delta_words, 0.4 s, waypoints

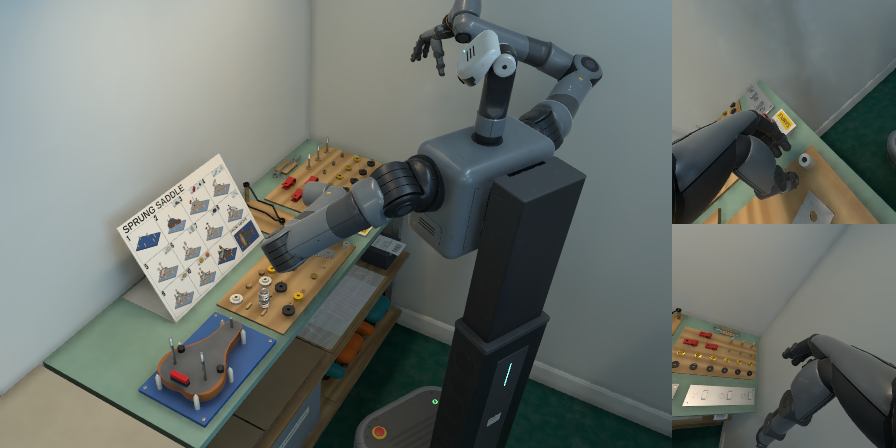R 299 787 1777, 0 100 0, -54 0 84, 96, tips 17 -13 122, 29 106 123, 6 107 125, -18 107 121. L 57 1235 1529, 0 100 -1, -60 0 -80, 32, tips 16 -23 123, 26 -71 125, 6 -71 125, -13 -40 67. Base. Camera 1287, 2 62 79, 100 -3 0

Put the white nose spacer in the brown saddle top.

R right 0 L right 18 down 23 near 14 open 1t500500500i500500500r500500500 B500500500
